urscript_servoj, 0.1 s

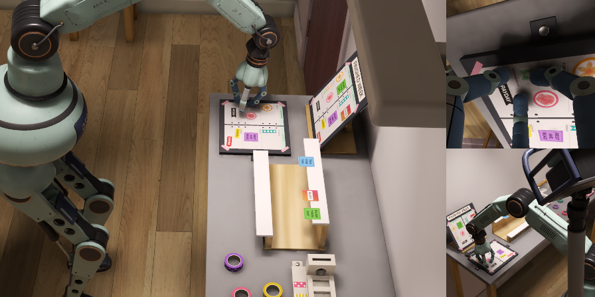R joints -10 50 79 -3 54 55, 525 86 29, -18 -6 -98, 72 -69 -9, 27, tips 0 -22 147, 17 10 145, -19 11 147. Torso joints 283. Base. Camera 421 -1556 1467, 2 71 -70, 100 0 4
servoj([-0.1663, 0.8755, 1.3756, -0.0576, 0.9501, 0.9559])
rq_move(207)
set_thumb([0.000, -0.022, 0.147])
set_index([0.017, 0.010, 0.145])
set_middle([-0.019, 0.011, 0.147])
set_torso([0.283])
set_base([0.000, 0.000, 0.0000])

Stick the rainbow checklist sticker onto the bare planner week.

servoj([-0.1653, 0.8880, 1.3664, -0.0603, 0.9507, 0.9573])
rq_move(181)
set_index([0.035, 0.022, 0.151])
